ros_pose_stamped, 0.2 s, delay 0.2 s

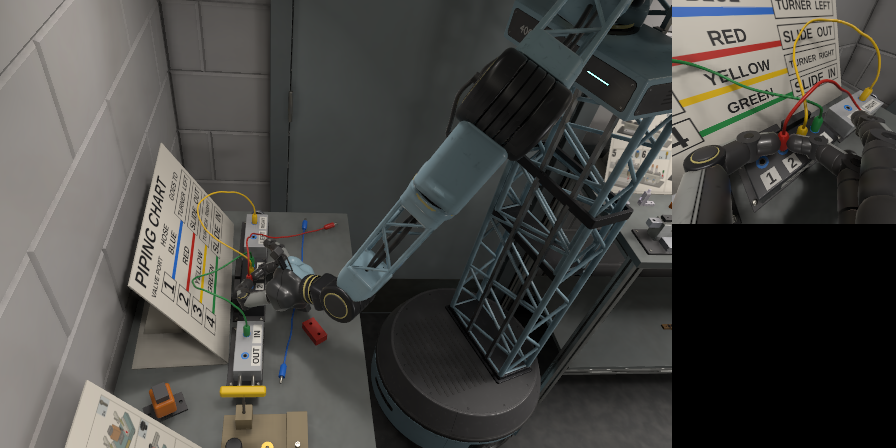R 779 -7 70, 51 -73 -46, -82 -58 1, 6, tips 0 -16 158, 30 95 176, 0 13 160, -30 95 176. Camera 958 721 955, -34 -65 -68, -92 38 9
pose: {position: {x: 0.7794, y: -0.0075, z: 0.0696}, orientation: {x: 0.761, y: -0.390, z: 0.458, w: 0.242}}
gripper: {position: 0.0062}
thumb: {thumb_x: 0.0000, thumb_y: -0.0163, thumb_z: 0.1577}
index: {index_x: 0.0303, index_y: 0.0954, index_z: 0.1760}
middle: {middle_x: 0.0000, middle_y: 0.0132, middle_z: 0.1602}
ring: {ring_x: -0.0303, ring_y: 0.0954, ring_z: 0.1762}

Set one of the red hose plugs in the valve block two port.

pose: {position: {x: 0.7787, y: -0.0069, z: 0.0615}, orientation: {x: 0.762, y: -0.390, z: 0.457, w: 0.242}}
gripper: {position: 0.0000}
thumb: {thumb_x: 0.0000, thumb_y: 0.0036, thumb_z: 0.1446}
index: {index_x: 0.0303, index_y: 0.0948, index_z: 0.1758}
middle: {middle_x: 0.0000, middle_y: -0.0178, middle_z: 0.1372}
ring: {ring_x: -0.0303, ring_y: 0.0948, ring_z: 0.1759}
